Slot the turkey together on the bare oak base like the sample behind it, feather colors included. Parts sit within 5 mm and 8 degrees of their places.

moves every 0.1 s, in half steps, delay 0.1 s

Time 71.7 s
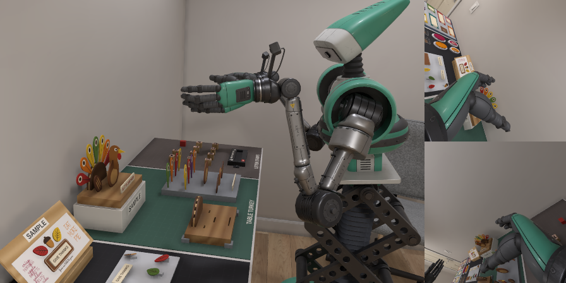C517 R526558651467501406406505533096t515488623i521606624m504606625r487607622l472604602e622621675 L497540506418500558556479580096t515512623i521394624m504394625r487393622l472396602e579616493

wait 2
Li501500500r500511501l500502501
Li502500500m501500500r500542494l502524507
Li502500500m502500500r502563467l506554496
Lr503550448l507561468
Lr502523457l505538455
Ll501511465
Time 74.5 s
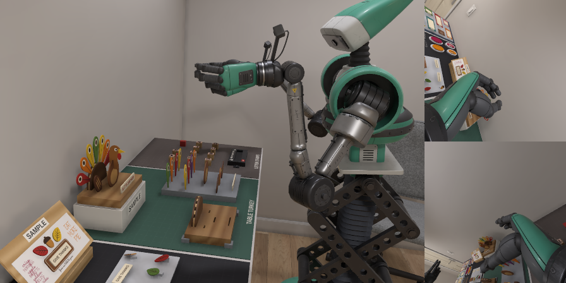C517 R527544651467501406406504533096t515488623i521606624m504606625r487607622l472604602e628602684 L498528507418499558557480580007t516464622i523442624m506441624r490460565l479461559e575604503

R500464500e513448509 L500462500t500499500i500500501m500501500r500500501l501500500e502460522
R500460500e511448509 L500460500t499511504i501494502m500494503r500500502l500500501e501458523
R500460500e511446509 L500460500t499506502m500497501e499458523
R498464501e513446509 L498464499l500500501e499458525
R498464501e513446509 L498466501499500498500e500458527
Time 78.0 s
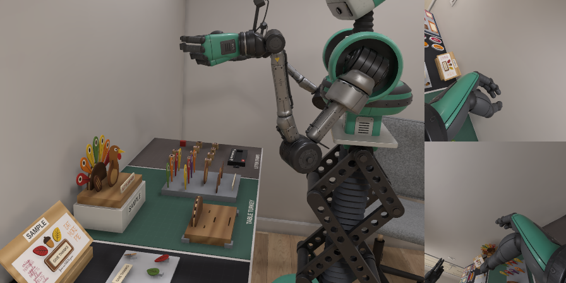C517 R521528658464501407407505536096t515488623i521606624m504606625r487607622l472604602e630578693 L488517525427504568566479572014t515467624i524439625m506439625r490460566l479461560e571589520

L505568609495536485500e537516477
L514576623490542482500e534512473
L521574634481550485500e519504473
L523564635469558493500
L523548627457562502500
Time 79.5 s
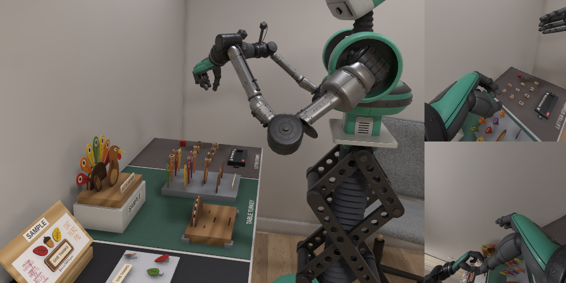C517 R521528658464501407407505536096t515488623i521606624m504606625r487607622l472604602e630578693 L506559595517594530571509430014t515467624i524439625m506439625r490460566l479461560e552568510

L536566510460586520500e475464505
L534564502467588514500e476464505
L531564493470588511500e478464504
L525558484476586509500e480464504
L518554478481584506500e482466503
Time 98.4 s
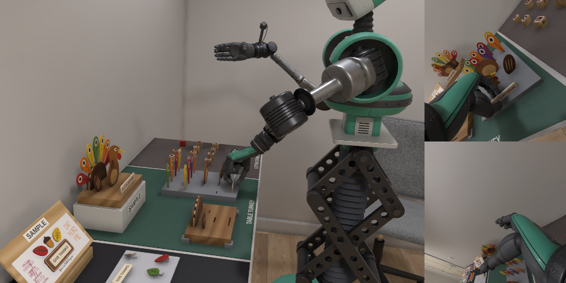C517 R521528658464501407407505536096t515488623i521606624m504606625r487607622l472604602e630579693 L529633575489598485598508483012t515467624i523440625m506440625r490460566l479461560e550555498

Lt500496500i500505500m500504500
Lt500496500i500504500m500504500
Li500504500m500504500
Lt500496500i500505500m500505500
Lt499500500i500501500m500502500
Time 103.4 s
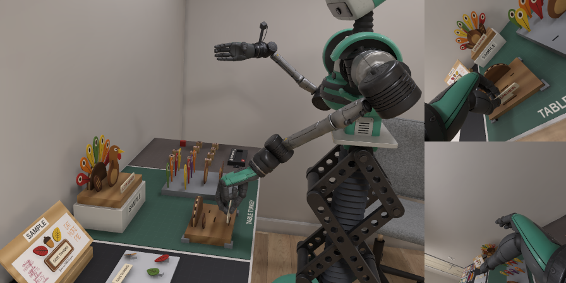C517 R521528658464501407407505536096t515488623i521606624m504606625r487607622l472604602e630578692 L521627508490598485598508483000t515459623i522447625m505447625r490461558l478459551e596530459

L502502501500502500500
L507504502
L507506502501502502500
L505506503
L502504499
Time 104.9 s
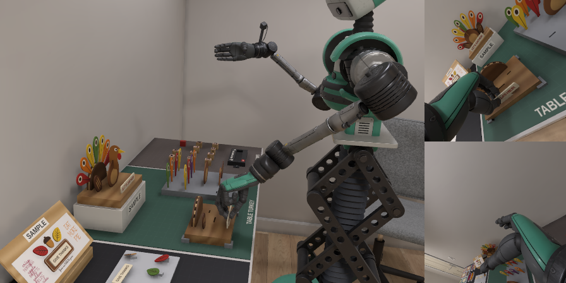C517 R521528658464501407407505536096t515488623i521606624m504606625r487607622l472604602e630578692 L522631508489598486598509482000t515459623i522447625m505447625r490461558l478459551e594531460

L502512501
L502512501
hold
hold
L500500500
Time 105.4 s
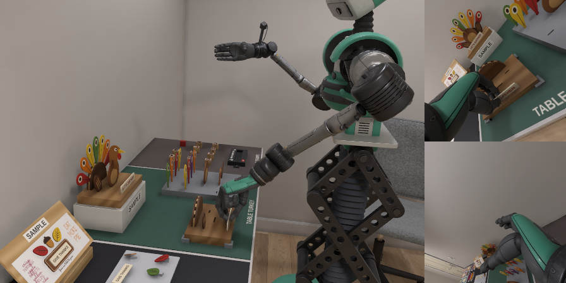C517 R521528658464501407407505536096t515488623i521606624m504606625r487607622l472604602e630578692 L522633508488598486598509482000t515459623i522447625m505447625r490461558l478459551e593531460

hold
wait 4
Lt501489496i499507498m500505498
Lt500498500i500501500m500501500
Lt500501500i500499500m500499500
Lt500501500i500499500m500499500
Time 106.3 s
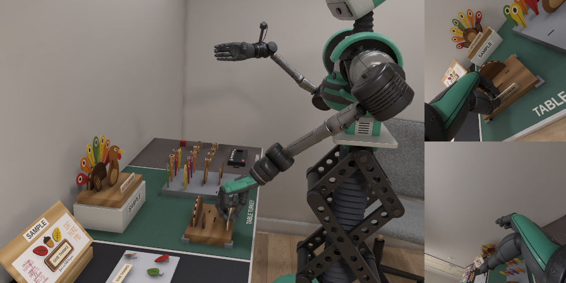C517 R521528658464501407407505536096t515488623i521606624m504606625r487607622l472604602e630578692 L522632508489598486598509482001t514461624i523446626m505446625r490461558l478459551e593531460

Lt500502499i500498499m500498499
Lt500502500i500497500m500497500
Lt500505500i500494500m500495500r500500502l500501501
Lr500500503l500501503
Lt501503501i501496500m501497500r500498506l501502506
Lt501502501m501498500r500499505
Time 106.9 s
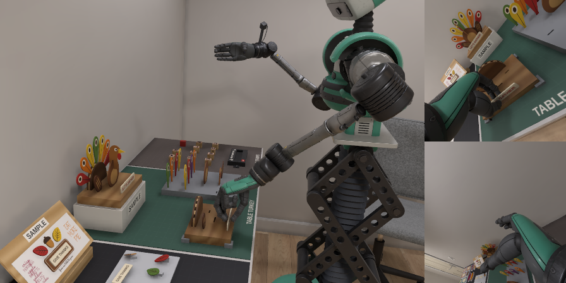C517 R521528658464501407407505536096t515488623i521606624m504606625r487607622l472604602e630578692 L522633508489598486598509482011t514466624i523440625m505440625r490462560l478460553e593531460

Ll500500503
Lr500500502l500500503
Ll500500502
Lr500499501
L500494500r500499501l500500501
L498478501
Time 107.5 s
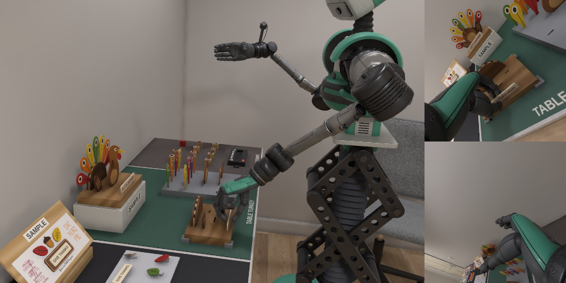C517 R521528658464501407407505536096t515488623i521606624m504606625r487607622l472604602e630578692 L522633508489598486598509482014t515468625i524438625m506439625r490460565l479461559e593531460

L493466511498500501500
L480462531494500502500
L468466553488500501500
L461472580482500501500
L467478600478500502500
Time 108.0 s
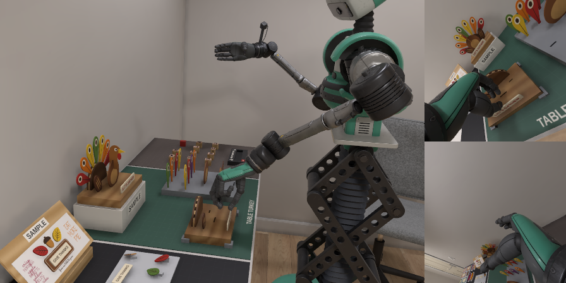C517 R521528658464501407407505536096t515488623i521606624m504606625r487607622l472604602e630578692 L517624516488597479598508482014t515468625i524438625m506439625r490460566l479461559e585534463

L478474609476500503500
L489468610474500504500e388532573
L500462606470500505500e391530589
L502462604468500505500e396528606
L494470606466500506500e403528623
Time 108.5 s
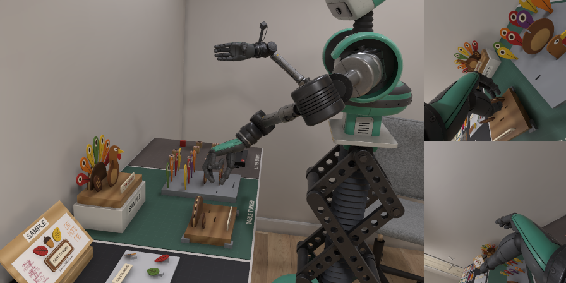C517 R521528658464501407407505536096t515488623i521606624m504606625r487607622l472604602e630578692 L513616544484589456598507479014t515468625i524438625m506439625r490460566l479461559e556543483

L482474610468500505500e415524636
L479480611470500505500e435524640
L479484606472500504500e453518637
L481488597476500505500e470512626
L483494584482500503500e486510606
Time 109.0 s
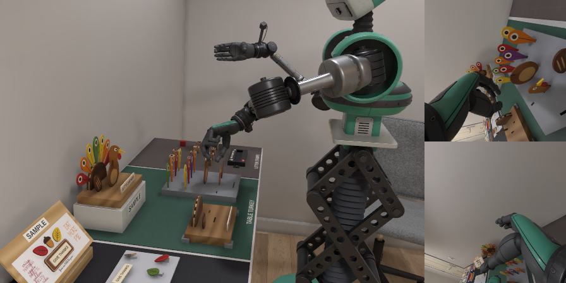C517 R521528658464501407407505536096t515488623i521606624m504606625r487607622l472604602e630579693 L508610571481572433597505478014t515468625i524438625m506439625r490460566l479461559e540548519

L487504569488502503500e495510583
L491514548492502502500
L495518526
L497514511498500501500
L499508502
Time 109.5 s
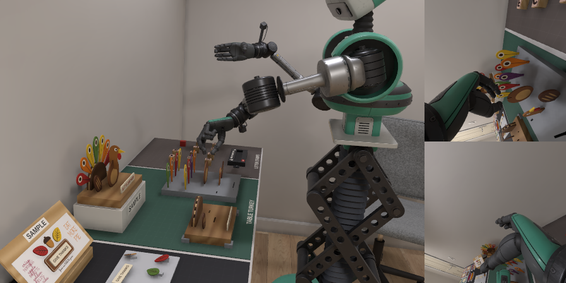C517 R521528658464501407407505536096t515488623i521606624m504606625r487607622l472604602e630578693 L506612585480565427597505477014t515468625i524438625m506439625r490460566l479461559e540551534

hold
L500500500
hold
hold
L499514498
L498530499
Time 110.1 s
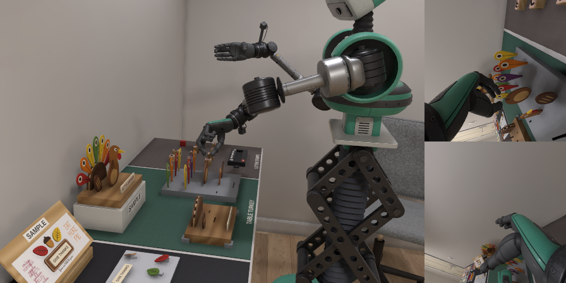C517 R521528658464501407407505536096t515488623i521606624m504606625r487607622l472604602e630578693 L506614585480565427597505477014t515468625i524438625m506439625r490460566l479461559e540552534

L498542499500502500500
L500544500
L500536500
L499524498
L502512499
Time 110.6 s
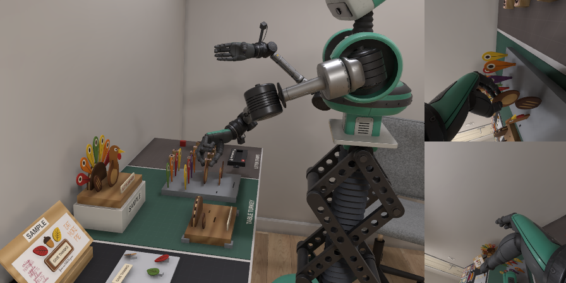C517 R521528658464501407407505536096t515488623i521606624m504606625r487607622l472604602e630579693 L505623585479565427597505477014t515468625i524438625m506439625r490460566l479461559e542556536

L502504499
hold
hold
Lt500495500i500505500m500504500
hold
Lt500495500i500505500m500504500
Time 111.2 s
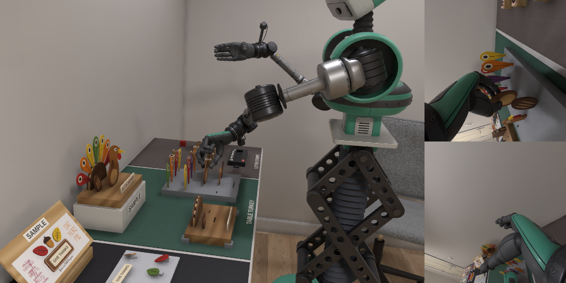C517 R521528658464501407407505536096t515488623i521606624m504606625r487607622l472604602e630578693 L505624585479565427597505477008t515464625i524442626m506442625r490460566l479461559e542557536

Lt500495500i500506500m500504500
Lt500495500i500505500m500504500
Lt500495500i500505500m500504501
Lt500500499i500501499m500505500
Lt500492497i499505498m500502498
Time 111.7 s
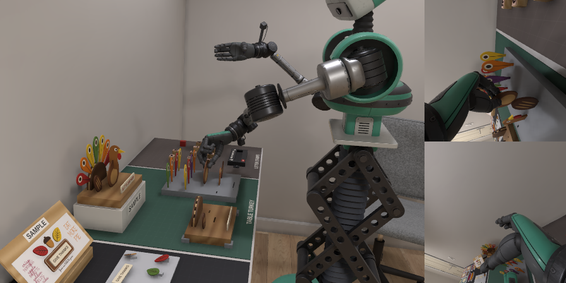C517 R521528658464501407407505536096t515488623i521606624m504606625r487607622l472604602e630578693 L505624585479565427597505477000t515462625i524447626m506446626r490460566l479461559e542557536

Lt501484494i498508497m500504496r500500497l500500497
Lt502477491i497510496m500506495l501500497
Lt502480492r500500497
Lr500500497l501499498
Ll501500498
Li498511496r500500497l500500498
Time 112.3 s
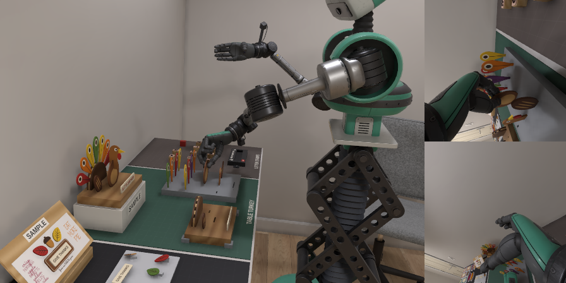C517 R521528658464501407407505536096t515488623i521606624m504606625r487607622l472604602e630578693 L505624585479565427597505477000t515459624i523447626m507446624r491460561l479460555e542557536

L500490500r500500497l500500498
L500476500
L501462489r499499497l500499498e489476484
L505456467e487470464
L507460439e491472436
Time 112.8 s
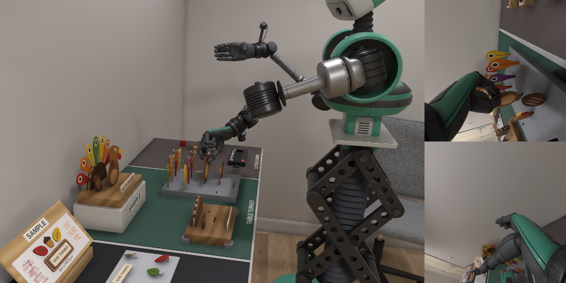C517 R521528658464501407407505535096t515488623i521606624m504606625r487607622l472604602e630579693 L506617582479565427597505476000t515459624i524447626m507446624r490459557l479459552e540552532

L507472412r500499499l500499499e498474415
L509482395e505474405
L511488390
L513492390t503481493r500499499
L511492388498498501500
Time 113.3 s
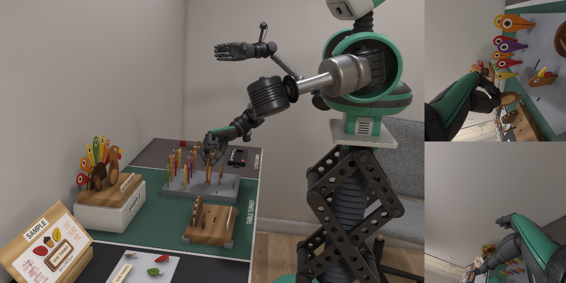C517 R521528658465501407407505535096t515488623i521606624m504606625r487607622l472604602e630578692 L508612555479565427597505476000t515459624i524447626m507446624r490458556l478458551e543546505

L511492388e539470405
L513494390e548468409
L512496394500498500500e556474415
L510502401e559478424
L509512418
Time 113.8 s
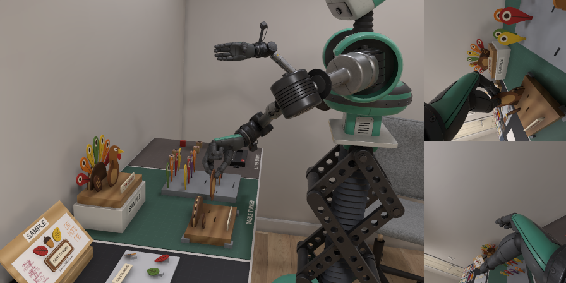C517 R521528658464501407407505535096t515488623i521606624m504606625r487607622l472604602e630579692 L511611526479565427597506477000t515459625i524447626m507446625r490458556l478458551e557538481

L507518438
L505524459
L503524480
L500518494
hold
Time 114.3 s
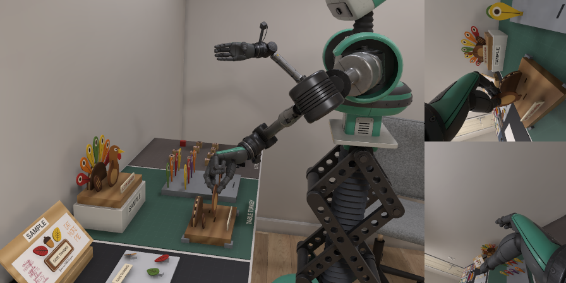C517 R521528658464501407407505536096t515488623i521606624m504606625r487607622l472604602e630579693 L512617516479565427597506478000t515459625i524447626m507446625r490458556l478458551e563539476

hold
hold
Lt504481492m498508496r500502501
hold
hold
Li497509496r500502501
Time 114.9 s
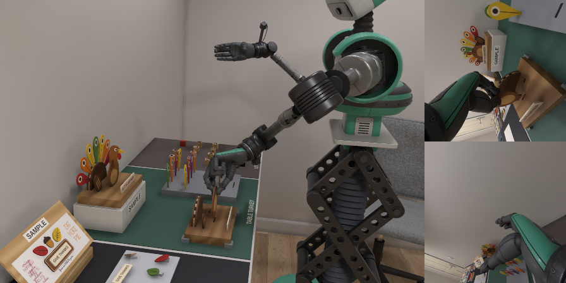C517 R521528658464501407407505536096t515488623i521606624m504606625r487607622l472604602e630579693 L512617516479565427597506478000t515459624i524447626m506446625r490459557l478458551e563539476

hold
Lr500502501
hold
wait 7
L500502500
L502504499
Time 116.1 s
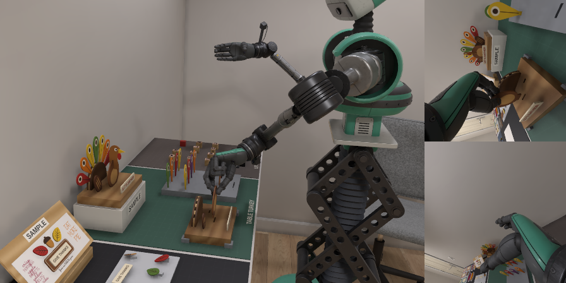C517 R521528658464501407407505536096t515488623i521606624m504606625r487607622l472604602e630579693 L512617516479565427597506478000t515459624i523446626m505446625r490462558l478458551e563539476

L504504499502498499500
L504504499
L504506499
L502506499
L500504500
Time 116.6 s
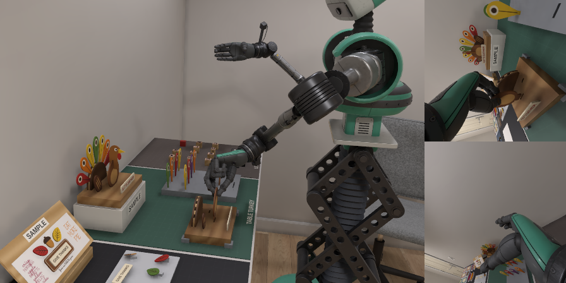C517 R521528658464501407407505536096t515488623i521606624m504606625r487607622l472604602e630579693 L513618516480566427598506479000t515459624i523446626m505446625r490462558l478458551e563540476

L500504500
L500504500
L500504500
L500504500
L500504500
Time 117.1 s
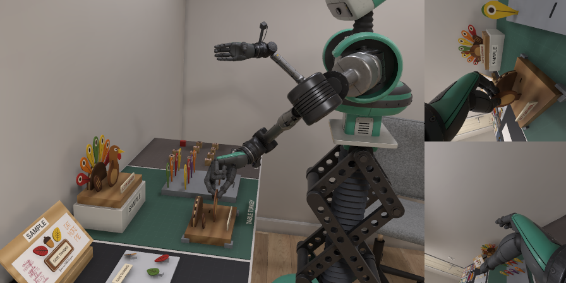C517 R521528658464501407407505536096t515488623i521606624m504606625r487607622l472604602e630579693 L513620516480566427598506479000t515459624i523446626m505446625r490462558l478458551e562540476

L500506500
L502510499
L502512499
L499512498
L499510498
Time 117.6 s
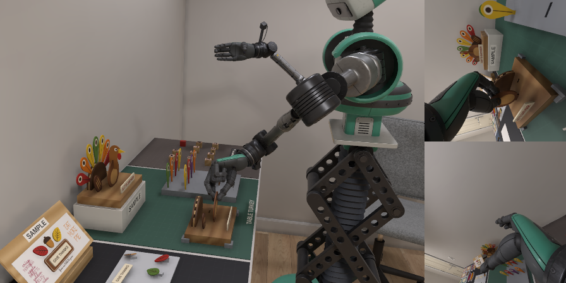C517 R521528658464501407407505536096t515488623i521606624m504606625r487607622l472604602e630579693 L513622516480566427598506479000t515459624i523446626m505446625r490462558l478458551e562541477

L499506498
L500504500
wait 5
Lt502490496i499505498m500505498
Lt500499500i500501500m500501500
Lt500501500i500499500m500499500
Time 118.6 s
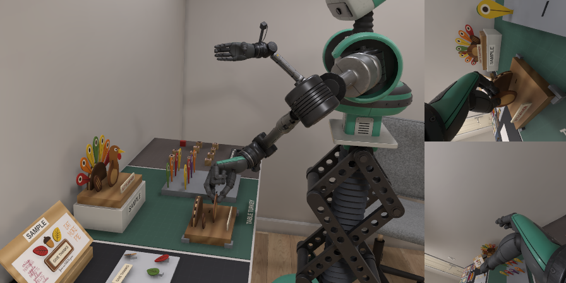C517 R521528658464501407407505536096t515488623i521606624m504606625r487607622l472604602e630579693 L513623516480566427598506479000t515459624i523446626m505446625r490462558l478458551e562542478

Lt500501500i500498500m500498500
Lt501501500i500498500m500497500
Lt501502500i500497500m500497500
Lt500507500i500494500m500494500r500500502l500501502
Li500495499m500496500r500499505l500501503
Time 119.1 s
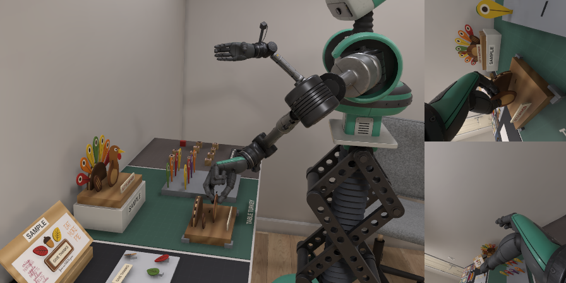C517 R521528658464501407407505536096t515488623i521606624m504606625r487607622l472604602e630579693 L513623516480566427598506479007t515463625i524442626m505441625r490462559l478459552e562542478

Lt500504500r500499504l501503504
Lr500500503l501501505
Lm501500500r500500502
Ll500500503
Lr500499501
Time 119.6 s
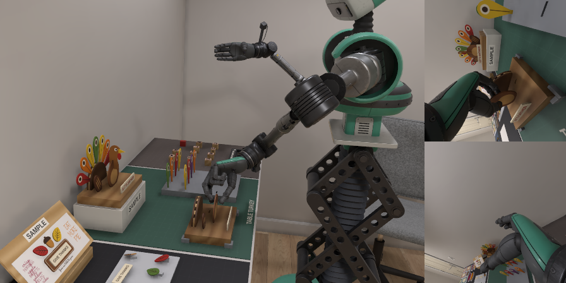C517 R521528658464501407407505536096t515488623i521606624m504606625r487607622l472604602e630579693 L513623516480566427598506479014t515467625i524438625m506439625r490461564l479461559e562542478

Lr500499501
L501492502l500500501
L502478508r500499501
L504462520r500499501
L506450536e488486508
L508452556e471490523
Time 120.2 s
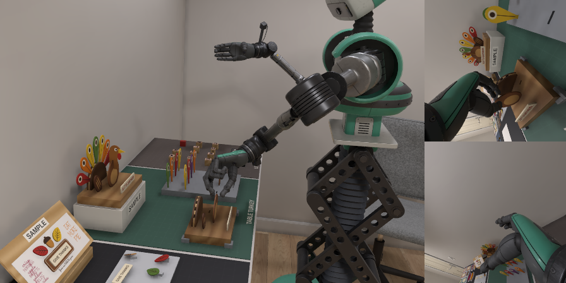C517 R521528658464501407407505536096t515488623i521606624m504606625r487607622l472604602e630578693 L514616520480566427597506478014t515467625i524438625m506439625r491460566l479461560e561540478

L508464583e451506552
L510480603499500498500e439518575
L508492610e439524589
L508498610e447530595
L510500610e456532599
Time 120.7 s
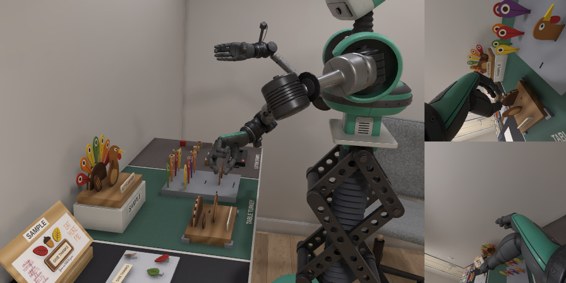C517 R521528658464501407407505536096t515488623i521606624m504606625r487607622l472604602e630578692 L516611544481566427597505478014t515467625i524438625m506439625r491460566l479461560e549543492

L510502610500502500500e467530600
L508500610e471514607
L508500610e472492617
L510502610e479486619
L508504606e493494609
